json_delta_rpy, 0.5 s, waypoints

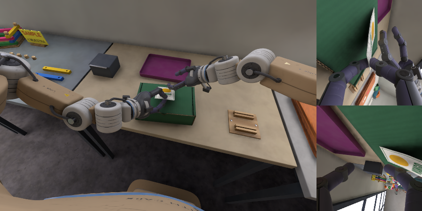R 557 53 116, 38 69 -62, -92 33 -19, 50, tips 0 -34 146, 0 33 147. L 441 72 116, 75 -49 -44, 50 0 87, 0, tips 0 7 145, 0 -5 145. Base. Head 13 52. Camera 100 18 525, 59 14 -80, 22 -97 0

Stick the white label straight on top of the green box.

{"right": {"position": {"x": -1.5, "y": 7.6, "z": -26.5}, "rotation": {"roll": 0.1, "pitch": -0.1, "yaw": -0.1}, "thumb": {"thumb_x": 0.0, "thumb_y": -0.4, "thumb_z": 0.0}, "index": {"index_x": 0.0, "index_y": -0.6, "index_z": -0.7}}, "left": {"position": {"x": -0.4, "y": -0.2, "z": 0.2}, "thumb": {"thumb_x": 0.0, "thumb_y": -14.8, "thumb_z": -7.9}, "index": {"index_x": 0.0, "index_y": 19.1, "index_z": -10.1}}, "base": {"forward": 0.0, "left": -0.1, "turn_left": 0.0}}
